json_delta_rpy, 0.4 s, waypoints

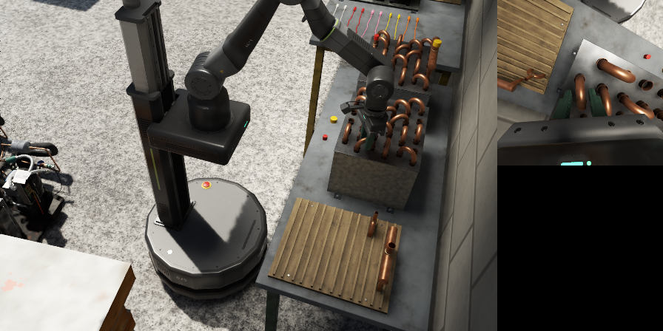R 596 -11 228, 0 0 -100, -49 87 0, 30. Base. Camera 602 -1128 1254, -23 64 -73, 94 33 0

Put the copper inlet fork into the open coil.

{"arm": {"position": {"x": 2.3, "y": -3.3, "z": 33.9}}, "base": {"forward": -0.2, "left": -0.1, "turn_left": 0.0}}
